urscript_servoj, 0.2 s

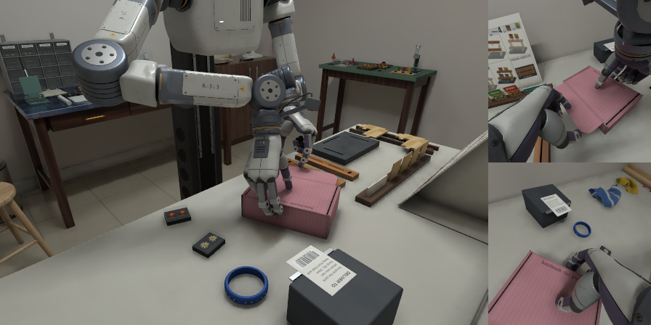R joints 47 45 -73 104 32 -86 134, 529 -223 862, 15 33 -93, 36 -89 -26, 63, tips 16 6 124, 24 84 126, 6 85 125, -10 40 66, -21 39 59. L joints 14 7 -55 109 -9 -75 74, 441 -90 880, 5 -41 -91, -99 -13 0, 31, tips 15 -15 124, 15 -78 125, 6 -43 74, -10 -40 66, -21 -40 59. Torso joints 784. Camera 896 -671 1224, -66 61 -44, 68 74 0
servoj([0.8201, 0.7865, -1.2710, 1.8174, 0.5634, -1.5036, 2.3317]) # right
rq_move(87) # right
set_thumb([0.016, 0.006, 0.124]) # right
set_index([0.024, 0.084, 0.126]) # right
set_middle([0.006, 0.085, 0.125]) # right
set_ring([-0.010, 0.040, 0.066]) # right
set_little([-0.021, 0.039, 0.059]) # right
servoj([0.2456, 0.1271, -0.9522, 1.8943, -0.1583, -1.3062, 1.2853]) # left
rq_move(174) # left
set_thumb([0.015, -0.015, 0.124]) # left
set_index([0.015, -0.078, 0.125]) # left
set_middle([0.006, -0.043, 0.074]) # left
set_ring([-0.010, -0.040, 0.066]) # left
set_little([-0.021, -0.040, 0.059]) # left
set_torso([0.784])

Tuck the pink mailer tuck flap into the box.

servoj([0.8186, 0.7879, -1.2685, 1.8108, 0.5709, -1.4880, 2.3198]) # right
rq_move(145) # right
set_thumb([0.016, 0.022, 0.124]) # right
set_index([0.023, 0.077, 0.126]) # right
set_middle([0.006, 0.077, 0.124]) # right
set_ring([-0.010, 0.040, 0.063]) # right
set_little([-0.021, 0.040, 0.056]) # right
servoj([0.2325, 0.1223, -0.9588, 1.8560, -0.1822, -1.2776, 1.2993]) # left
set_index([0.015, -0.079, 0.125]) # left
